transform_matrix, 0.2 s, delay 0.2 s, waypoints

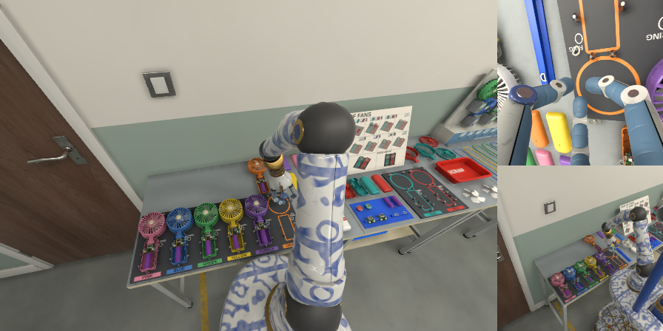R 438 -109 67, -22 -29 -93, 61 70 -37, 16, tips 0 -16 147, 14 8 146, -14 8 146. Base. Camera 40 135 730, 67 -14 -73, -20 -98 0
matrix: -0.760 0.611 -0.223 0.438 0.650 0.702 -0.290 -0.109 -0.021 -0.365 -0.931 0.067; gripper: 0.016; thumb: 0.000 -0.016 0.147; index: 0.014 0.008 0.146; middle: -0.014 0.008 0.146
base: 0.000 0.000 0.000

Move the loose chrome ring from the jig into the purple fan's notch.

matrix: -0.796 0.560 -0.229 0.413 0.605 0.733 -0.311 -0.114 -0.006 -0.387 -0.922 0.050; gripper: 0.017; middle: -0.014 0.009 0.146
